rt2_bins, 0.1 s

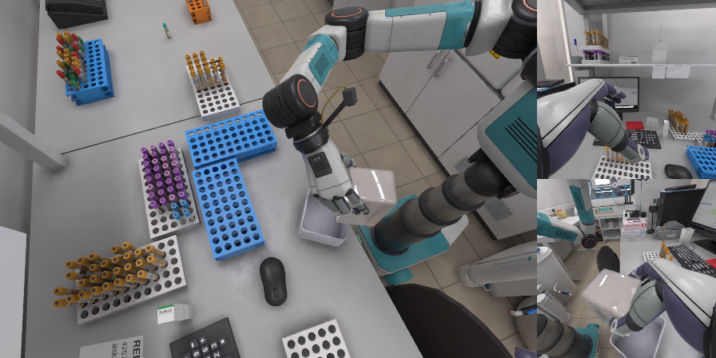R 442 -39 218, -63 19 -75, 32 95 -2, 72, tips 14 4 122, 21 92 122, 4 89 123, -13 88 119, -28 88 105. L 482 264 390, 57 -52 -63, -82 -40 -41, 93, tips 15 10 122, 21 -103 119, 4 -105 123, -13 -106 119, -28 -101 98. Camera 676 102 700, -14 -41 -90, -94 34 -1

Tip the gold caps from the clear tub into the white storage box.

0 132 126 124 133 140 128 99 128 128 128 128 128 128 128 128 128 128 128 128 128 128 128 128 128 128 128 128 128 0 128 128 128 128 128 128 128 128 128 128 128 128 128 128 128
